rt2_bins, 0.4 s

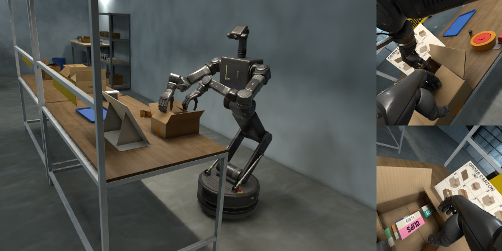R 613 -63 933, 1 0 -100, 91 42 2, 67, tips 15 6 125, 20 89 125, 4 87 125, -12 88 122, -28 90 109. L 446 -36 926, 5 -2 -100, -91 42 -6, 51, tips 15 -14 124, 21 -80 126, 4 -80 125, -13 -79 121, -27 -83 109. Base. Camera 1749 1499 1491, -61 -72 -32, -77 63 5

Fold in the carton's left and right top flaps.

0 121 128 104 128 128 128 84 128 128 128 129 128 128 128 128 128 128 128 128 128 128 128 136 127 98 128 128 128 118 128 128 128 128 128 128 129 127 128 129 128 128 128 128 128 128 128 128
